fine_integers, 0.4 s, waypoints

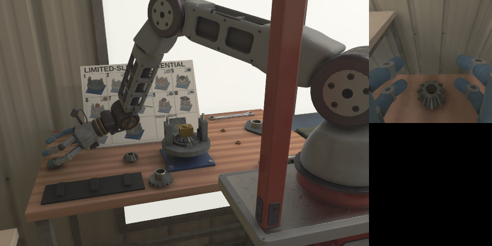R 720 617 58, -3 93 -38, 100 3 0, 70, tips 18 -43 146, 18 43 147, -18 43 147, -18 -43 146. Base. Camera -237 421 496, 90 -21 -37, -24 -97 -2
71950,61713,5751,-14602,-15060,-9811,6955,1828,-4291,14627,1842,4264,14662,-1842,4259,14660,-1842,-4296,14603,0,0,0

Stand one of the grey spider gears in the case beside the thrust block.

71976,61716,3215,-14608,-15052,-9838,7001,1829,-4224,14626,1842,4297,14664,-1842,4228,14660,-1842,-4256,14604,4,-6,-1
